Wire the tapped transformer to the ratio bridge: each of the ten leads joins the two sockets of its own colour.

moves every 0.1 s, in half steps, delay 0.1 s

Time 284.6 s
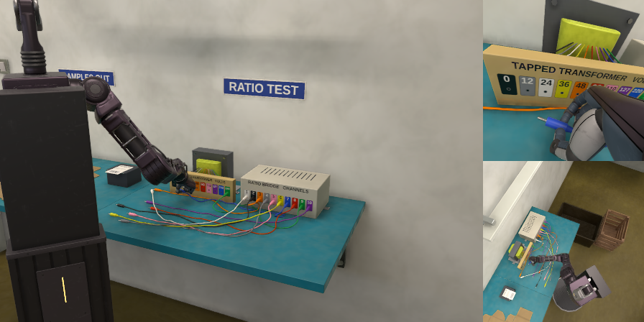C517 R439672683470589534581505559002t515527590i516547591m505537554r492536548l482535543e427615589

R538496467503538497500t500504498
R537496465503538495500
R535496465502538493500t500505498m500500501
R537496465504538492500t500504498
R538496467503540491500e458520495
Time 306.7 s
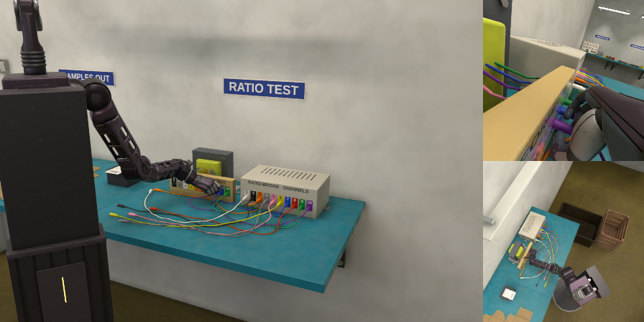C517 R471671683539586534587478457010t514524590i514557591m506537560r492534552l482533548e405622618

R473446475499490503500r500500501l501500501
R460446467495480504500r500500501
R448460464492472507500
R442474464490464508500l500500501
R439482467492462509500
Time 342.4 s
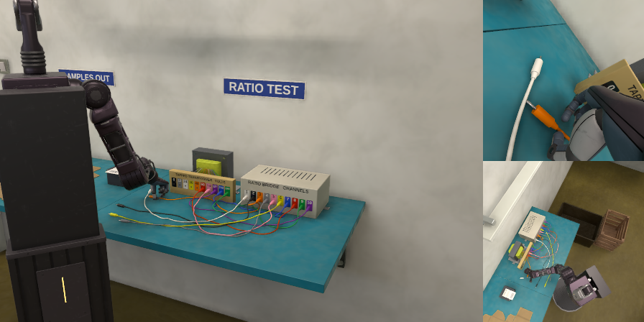C517 R411682692513599493543501590009t515523591i516552592m506538554r492535548l482535544e405625607

R499500498516502530500
R501500497517504532500
R499500498517504532500i500501500
R499500498517502532500i499502500m500499504r500500503l500500501
R499502498517502532500i499502500m500499506r500499503l500499505
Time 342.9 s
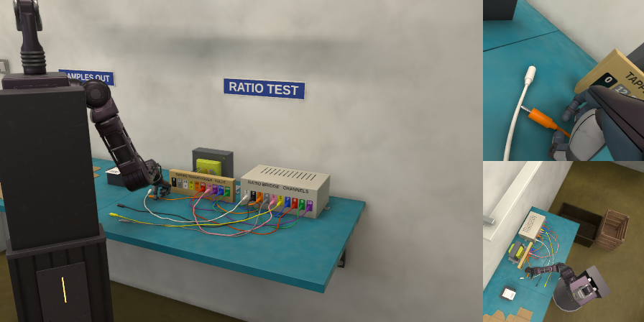C517 R411682692491599505545500589009t515523591i516552592m506538554r492535548l482535544e409624602

R499502498517502532500m500499506
R499504498517502532500m500500504r500498503l500500503
R499506498516500530500t499500500l500500501
R499506498511500520500r500500502
hold
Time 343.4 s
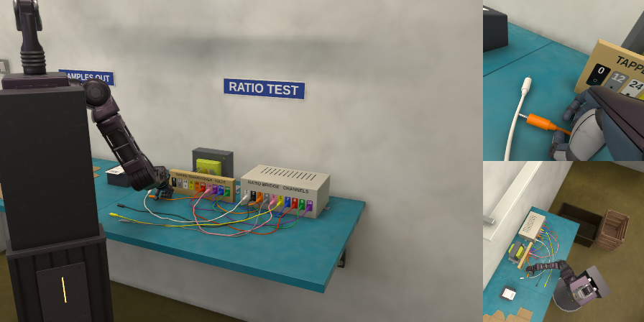C517 R410682692463591519546500589009t515524590i515554591m506537561r492533553l482534548e416621599

Ri499501500r500500501
Rt499501501r500500501l500500501
Rr500500501l501499501
R491498499500496500500i500501501
R479490500500490500500
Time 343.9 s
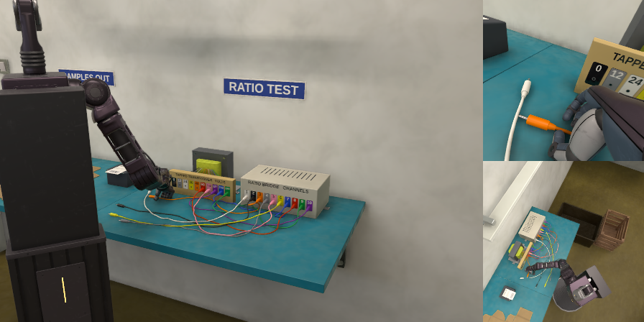C517 R410682692461590520545500589009t515525590i514555591m506537561r492533554l482533549e417621598

R470484504499484498500e521488506
R465486503499482498500r500500501
R475500500500486500500t500499500m500500501
R485514501
R494518500500498500500
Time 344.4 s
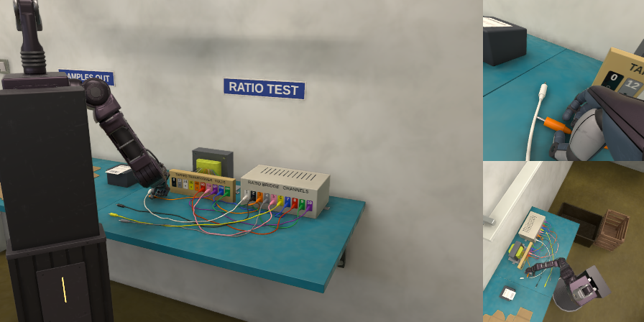C517 R404681692459590516535500594009t514524591i515555592m506537562r492533555l482533549e420619600

Rl500500501
R497506499
Ri500499500
hold
Rt500505500i500495500
hold
Ri500495500
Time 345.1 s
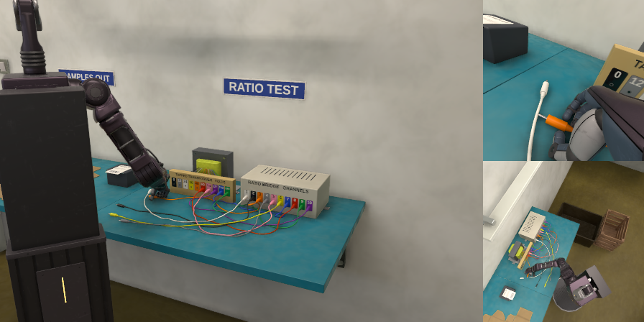C517 R404682692459590516535500594007t515525590i515553592m506537562r492533555l482533550e420619601

Ri501495500
Ri501495500
Ri500499500
Rt500501499i500498498l500500499
Rt500505497i501495496m500500498r500500498l500500498
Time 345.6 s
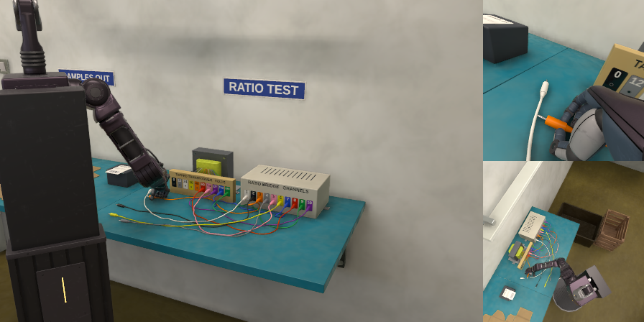C517 R404682692459590516535500594003t515527590i515549592m506537562r492533555l482533550e420619601

Rt501508496i502492495m500500497
R497502499i501493497r500500497l501500498
R498498501t500508497i501492497m500500497l501500498
R498496501r500500498
R498494501t500507498i501494498m500500497r500500498l500500498
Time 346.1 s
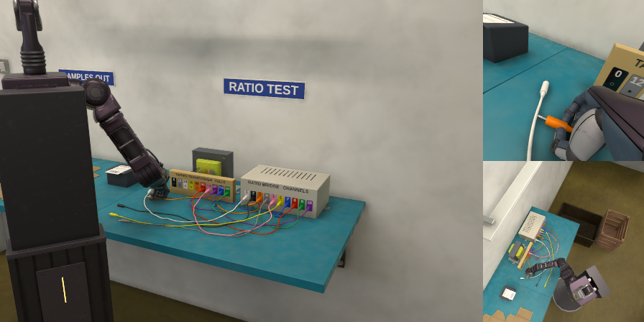C517 R404682692459590516535500594001t515528589i516547591m506537558r492533552l483533547e419620601

R499486498498504501500t501504499i501496499r500500498l500500498
R501476496498510501500t501503499i501497499m500500497r500500498
R506470494496518501500l500501498
R512466492497526503500i500496498r499501499
R518470490497534503500
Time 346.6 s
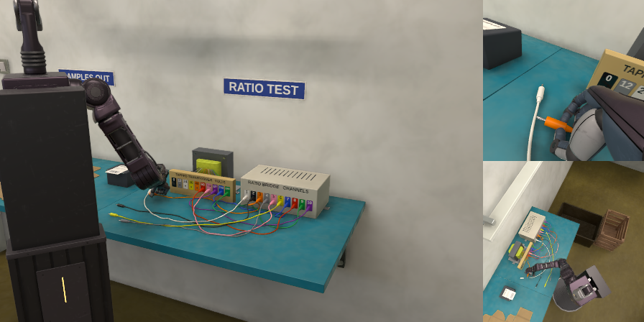C517 R405677691460590518545502589002t515527590i516548592m506537554r492533549l482534544e416621597

R521474487497538503500
R525482486497538503500t500505498i501495497r500501499l500501499
R530486484497538503500t500504499i501496498m500501499
R532492483498538501500r500501499e467510483
R534494481500538500500r500501499e478506484
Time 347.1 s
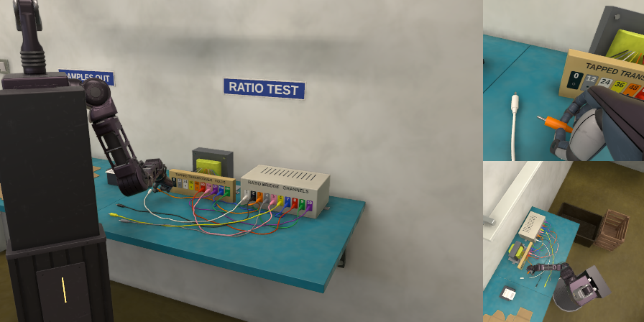C517 R412672688464589527568506573002t515527590i516547592m506538554r492535548l482535543e408625592

R534496481502538499500r500501500e484504484
R534496481501538497500m500500501e487504487
R534496481503540497500e488504489
R534496481503540495500e487504492
R534496481503538495500e485504494
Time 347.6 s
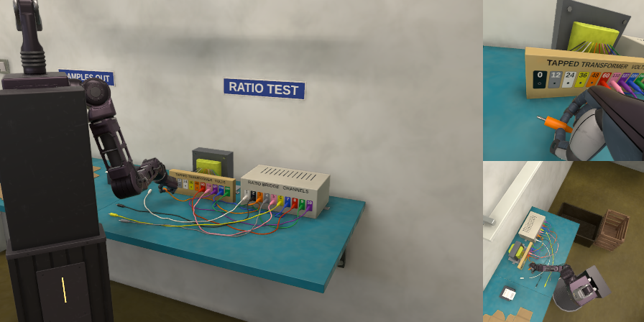C517 R422671684477589539590504544003t515527590i516547592m506538554r492536548l482535543e403626588

R534496481504538492500e487502498
R532496483503538491500e485504501
R530498484503538489500e477506507
R532496490503538489500
R531498492503538489500
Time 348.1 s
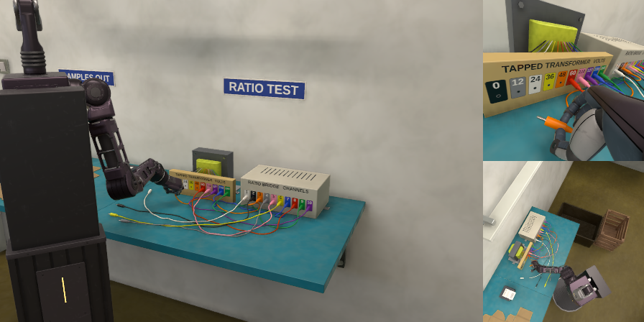C517 R431670680497589546599496514003t515527590i516547592m506538554r492536548l482535543e398628589

R530500496502538487500
R529502499501538485500t501504498
R530502503499538484500
R532502507499536484500
R531504511498536486500
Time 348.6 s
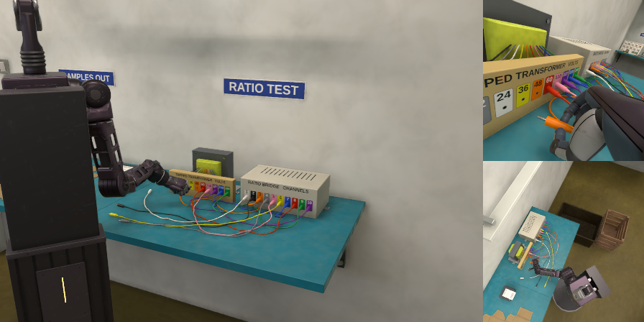C517 R440671680522587544597484483003t515527590i516547592m506538554r492536548l482535543e390629599

R530504514498536488500
R528502514498534492500
R524502515498530494500l500500501
R516502510499520496500
hold
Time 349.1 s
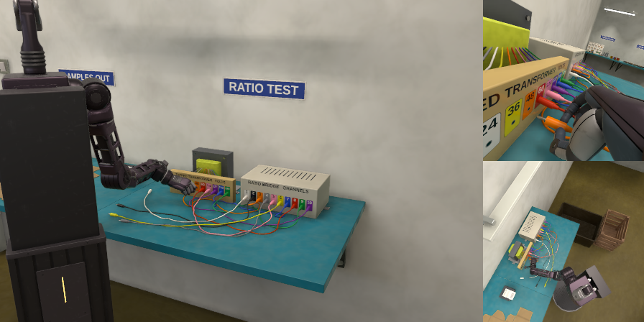C517 R447672683538586535588478459003t515527590i516547592m506538554r492536548l482535544e389627614

hold
hold
R497498499
hold
R502500506500502500500
R506500511500504500500
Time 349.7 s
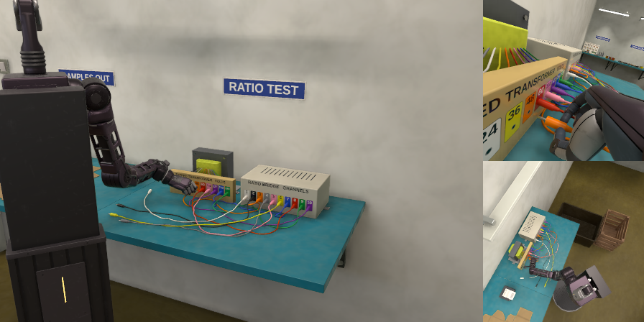C517 R447672683538586534588477459003t515527590i516547592m506538554r492536548l482535544e389627614

R509500514
R506500511500502500500
R503498510
R502498508
R502498506
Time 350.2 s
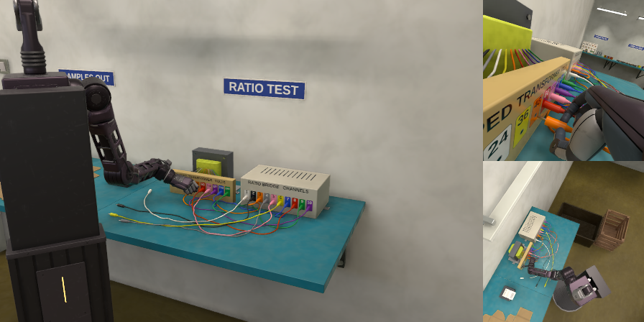C517 R448672686539586534587477457003t515527590i516547592m506538554r492536548l482535544e390626618

R502500506
hold
hold
hold
R498498501i501495497
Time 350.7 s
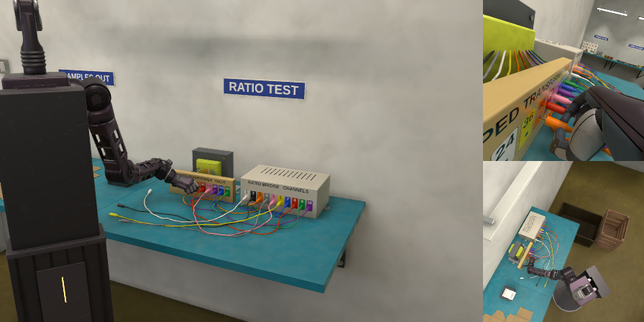C517 R449672687539586534587477457003t515527590i516547592m506538554r492536548l482535544e390625619

R499498503t501509496i501491494
Rt501512495i502489493
R501498504m500500499r500500499l500500499
R502498506t502512494i503488493
R502498508r500501499
